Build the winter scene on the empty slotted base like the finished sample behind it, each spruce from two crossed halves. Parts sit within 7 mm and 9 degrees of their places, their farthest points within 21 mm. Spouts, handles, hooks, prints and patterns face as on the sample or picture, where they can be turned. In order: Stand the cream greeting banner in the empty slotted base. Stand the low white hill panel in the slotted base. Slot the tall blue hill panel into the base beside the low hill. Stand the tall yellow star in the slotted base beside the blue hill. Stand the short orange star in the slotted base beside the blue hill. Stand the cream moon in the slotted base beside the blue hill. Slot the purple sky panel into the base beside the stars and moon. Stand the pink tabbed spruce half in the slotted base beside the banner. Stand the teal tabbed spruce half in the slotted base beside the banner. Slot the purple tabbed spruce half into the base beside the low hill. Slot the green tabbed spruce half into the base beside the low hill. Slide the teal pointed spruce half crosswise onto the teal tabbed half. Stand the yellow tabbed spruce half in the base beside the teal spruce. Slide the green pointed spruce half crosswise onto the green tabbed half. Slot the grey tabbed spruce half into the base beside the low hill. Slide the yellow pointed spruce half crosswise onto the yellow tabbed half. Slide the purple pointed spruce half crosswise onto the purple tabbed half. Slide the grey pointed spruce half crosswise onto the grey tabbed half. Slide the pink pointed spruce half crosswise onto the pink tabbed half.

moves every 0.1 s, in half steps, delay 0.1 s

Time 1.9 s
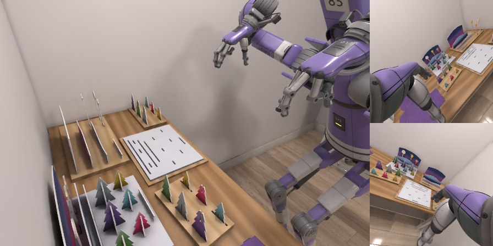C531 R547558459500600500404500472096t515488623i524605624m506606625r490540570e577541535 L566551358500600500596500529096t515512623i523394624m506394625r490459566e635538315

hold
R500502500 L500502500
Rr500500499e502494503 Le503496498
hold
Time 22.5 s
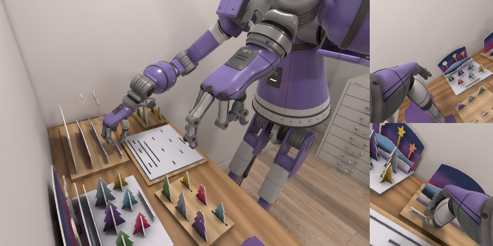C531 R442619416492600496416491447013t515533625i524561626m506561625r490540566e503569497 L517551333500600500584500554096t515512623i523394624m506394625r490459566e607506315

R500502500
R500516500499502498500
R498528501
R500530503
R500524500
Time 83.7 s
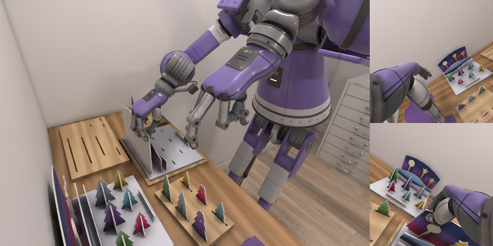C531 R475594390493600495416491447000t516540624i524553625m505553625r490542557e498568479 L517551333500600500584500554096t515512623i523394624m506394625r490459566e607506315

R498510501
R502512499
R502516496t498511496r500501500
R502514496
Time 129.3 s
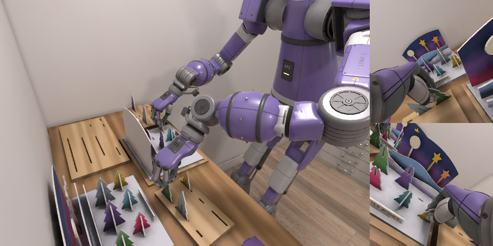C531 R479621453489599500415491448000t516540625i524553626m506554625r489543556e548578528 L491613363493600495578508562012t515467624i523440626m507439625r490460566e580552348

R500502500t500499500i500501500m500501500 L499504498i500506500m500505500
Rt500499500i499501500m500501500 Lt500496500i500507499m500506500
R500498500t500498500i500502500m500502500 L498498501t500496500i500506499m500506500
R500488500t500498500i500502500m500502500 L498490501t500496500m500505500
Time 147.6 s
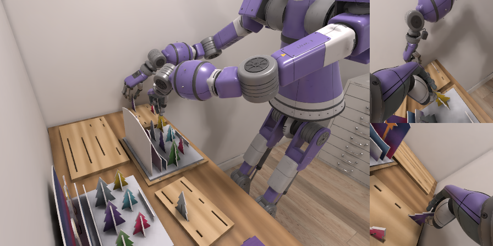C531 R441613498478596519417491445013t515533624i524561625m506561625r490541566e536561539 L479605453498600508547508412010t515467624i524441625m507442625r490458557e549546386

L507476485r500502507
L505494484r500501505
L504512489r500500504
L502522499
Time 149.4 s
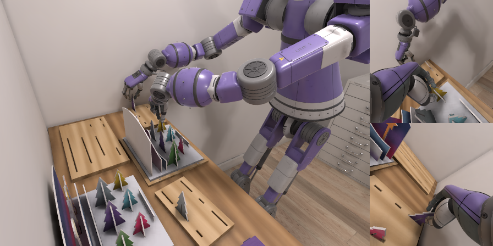C531 R441613498478596519417492445011t515534624i524560625m506560625r490541566e536562539 L480613450500600508534508406013t515467624i524438626m506440624r490460566e550550390

Rt500504500i500495500m500495500 L502472489498490501500i499502500
R500500500t500504500i500495500m500495500 L504462475498482501500
R500492500t500504500i500495500m500495500 L509460458500474500500m500502499
R500482500t500501500m500498499 L514464445500470500500i501500500
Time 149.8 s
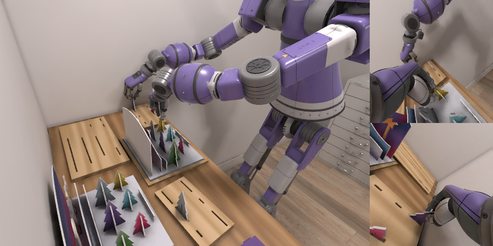C531 R441614498478596519417492445001t515538625i524554625m506554626r490541566e536562539 L481607446498600507542507410014t515467624i523440626m507437626r490460566e551546379

R500468497500496500500t500505498i499499499m500498498r500500499 L514468435500464500500
R505458494500492500500t501511496i498497498m499496497r500500497 L518472430500462500500
R511454482500486500500t501515494i498495497m499494497 L517476425500460500500
R519456469500478500500t501513495r500500497 L517480425500460500500e539478434
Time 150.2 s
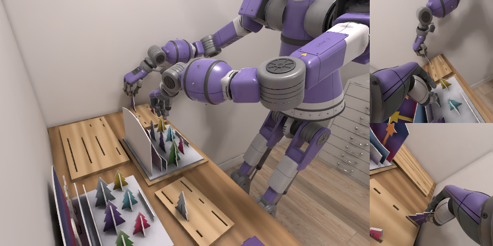C531 R441607497477596518419492442000t515539624i523554625m506553625r490541564e535558542 L484600432496600506564507423013t515467624i524440626m507439625r490460566e558541362

R526458454500470500500i499494498m500493497r500500497 L515482427502460499500e539480442
R531460445499466498500 L515484427502460499500
R535464439499464498500r500500497 L516488424499460498500
R537468436500462500500r500500497 L517488425500460500500
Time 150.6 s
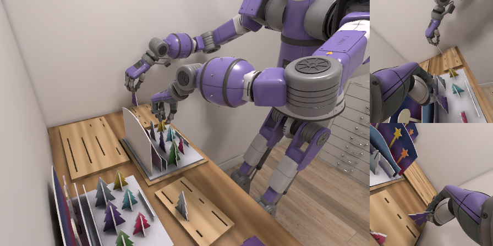C531 R446599489474596513431491428000t515540624i524554625m507553625r490541561e534555543 L487597418494600506581508442013t515467624i524440626m507439625r490460566e565539353

R539472434500460500500 L517488425500458500500
R539474434499460498500r500501497 L519490424500458500500
R537476433499462498500 L516492424497460500500
R536480434499462498500 L515496427497462500500
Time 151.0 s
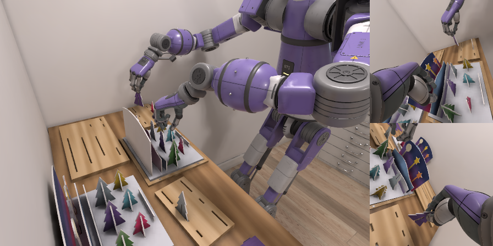C531 R454592475472596506454491412000t515540624i524554625m507553625r490541558e532553543 L490594402493600504595508469013t515467624i524440626m507439625r490460566e574539345

R536480434498462501500r499501499 L515494427500460500500e535496477
R539482434500462500500 L516496424500460500500e535494477
R539482434499462498500 L517498425498460501500e531496482
R537484433499460498500 L516500424498460501500
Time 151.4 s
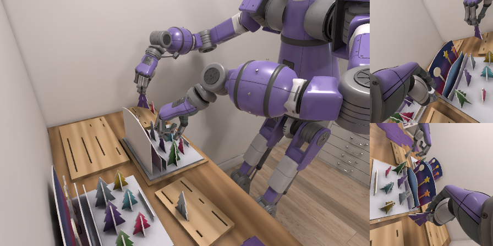C531 R463588459471596497483491402000t515540624i524554625m507553625r489542556e527554537 L494593385492600500600508500013t515467624i524440626m507439625r490460566e584539339

R536486434500462500500 L515500427500460500500
R537488433500462500500 L517504425499460498500
R536488431499462498500 L516506424499460498500
R536490434499462498500 L515508427498462501500
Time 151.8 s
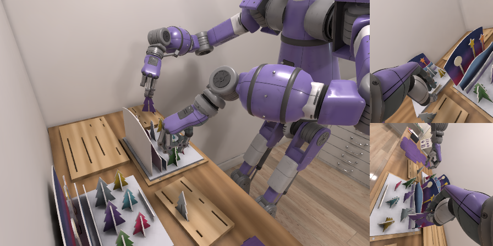C531 R471585444473596488511491401000t515540624i524554625m507553625r489542556e522556528 L498593369492600498595508529013t515467624i524440626m507439625r490460566e590539337

R537494433500462500500 L514512428498462501500
R537496433500462500500 L516520434500464500500
R534500438500464500500 L511524444500468500500e507504500
R528502444499468498500 L508530457497474500500
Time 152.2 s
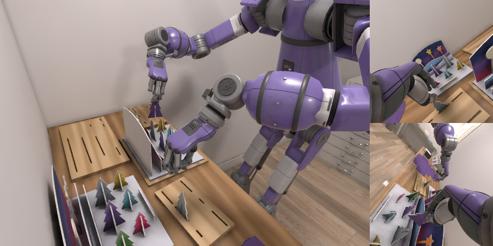C531 R479584430478596481538491408000t515540624i524554625m507553625r489542556e518557516 L501596354493600496584508554013t515467624i524440626m507439625r490460566e593541336

R522506456499474498500 L504528475497484500500
R519514466500480500500 L503526490500492500500
R512516479498488501500 L502516499
R506518491500494500500
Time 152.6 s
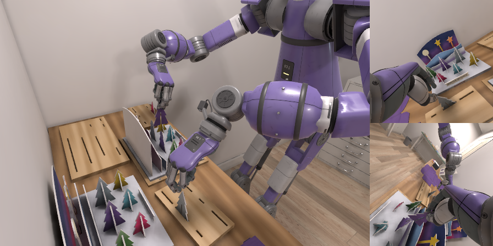C531 R483585422482596478552490415000t515540624i524554625m507553625r489542556e516557510 L502602349493600494578509562013t515467624i524440626m507439625r490460566e593542337

R502512499
hold
R500500500
hold
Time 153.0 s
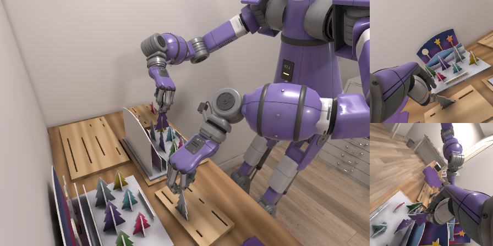C531 R484587420482596477555490417000t515540624i524554625m507553625r489542556e517558509 L502602350493600494578509562013t515467624i524440626m507439625r490460566e593543337

L500502500
R498504497503494500500 L500512500
R495508494506490498500 L502528499
R496510495506492498500 L502540499
R499512498 L502544499
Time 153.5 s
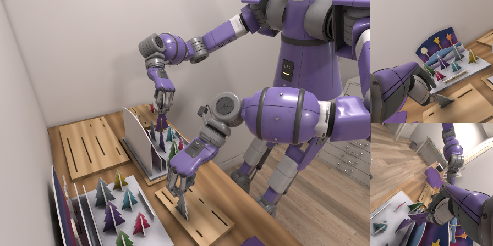C531 R483589420484597479558492419000t515540624i524554625m507553625r489542556e515557506 L502607349493600495578509562013t515467624i524440626m507439625r490460566e593545338

R500514500 L501536502
R500520500 L503526500
R500538500 L500514500
R500562500
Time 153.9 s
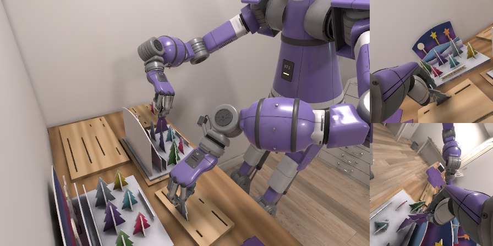C531 R483592420484597479559493419000t515540624i524554625m507553625r489542556e516558505 L502613349493600494578509562013t515467624i524440626m507439625r490460566e593547339

R501574502
R501570502
R501544502
R500518500
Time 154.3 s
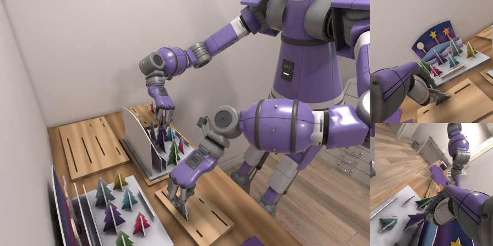C531 R484605420484597480559492419000t515540624i524553625m507553625r489542556e519563504 L502613350493600495578509562013t515467624i524440626m507439625r490460566e593548339

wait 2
Rt501510496i499495498m499494497r500501500
R500500500t500504499i500498499m499498499
Rt500499500i500501500m500501500r500499500
R498496501t500499500r500499500
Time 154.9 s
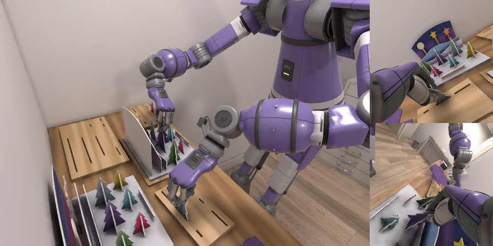C531 R484606420484597480559493419000t515539624i524554625m506553625r489543556e519563504 L502613349493600494578509562013t515467624i524440626m507439625r490460566e593548339

R498474501t500499500i500502500m501502500
R498450501502500496500t500498500i500502500m500502500
R495442504506502488500t500496500i500505500m500505500
R490452507510504480500m500506500r500499505
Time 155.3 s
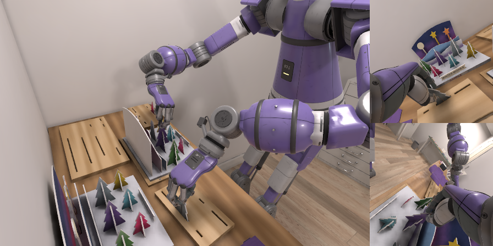C531 R483599420486597481558492419004t515537624i524556625m507556625r489542556e517560504 L502613349493600494578509562013t515467624i524440626m507439625r490460566e593548339

R486474508515506474500i500504500r501498506
R484494509519508471500r501498506
R492514506513506481500t500499500m499501500r500499505
R498522501r500500504
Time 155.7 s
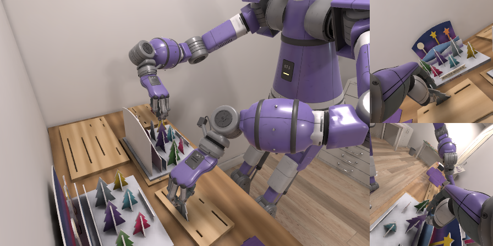C531 R481595422503600492553491416012t515534624i524561625m507561625r490540562e513555497 L502613349493600494578509562013t515467624i524440626m507439625r490460566e593548339

R502528499
R502530499
R500532500500496500500r500500501
R498534501500492500500
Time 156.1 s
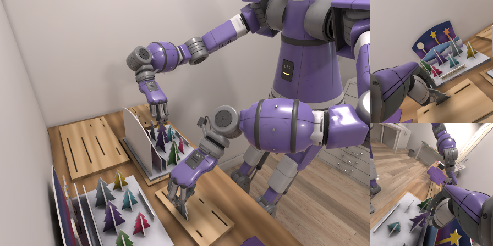C531 R482600422504600492552491415013t515533624i524561625m506561625r490540565e514557496 L502613350493600494578509562013t515467624i524440626m507439625r490460566e593548339

R500534503500490500500
R500528503500492500500
R500516503m501500501
hold
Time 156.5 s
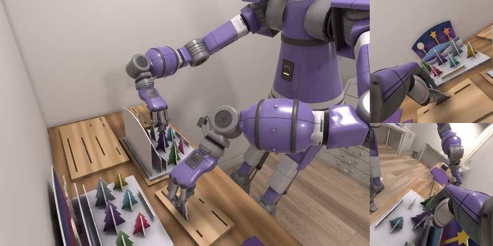C531 R481606422505600492558490419013t515533624i524561625m506561625r490540566e515558493 L502613349493600494578509562013t515467624i524440626m507439625r490460566e593548339

hold
hold
R500504500i499499500m500501500
Re505508496
Re510516490
